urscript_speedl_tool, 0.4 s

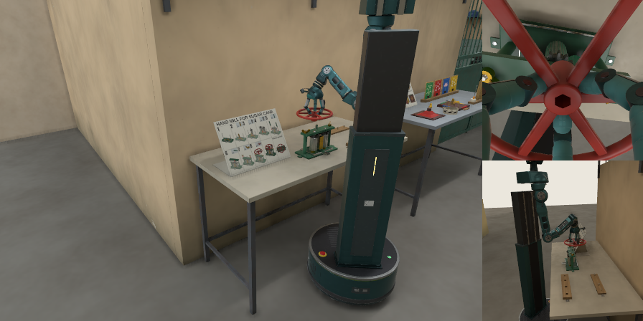R 417 563 1892, 3 100 3, 97 -4 25, 30, tips 0 -23 151, 20 12 151, -20 12 151. Base. Camera 797, -1 41 91, 100 3 0

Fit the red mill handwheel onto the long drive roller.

speedl(in_tool([-0.051, 0.017, 0.005, 0.06, -0.02, 0.35]), a=5)
rq_move(229)
set_thumb([0.000, 0.000, 0.000])
set_index([0.000, 0.000, 0.000])
set_middle([0.000, 0.000, 0.000])
set_base([0.000, 0.000, 0.000])
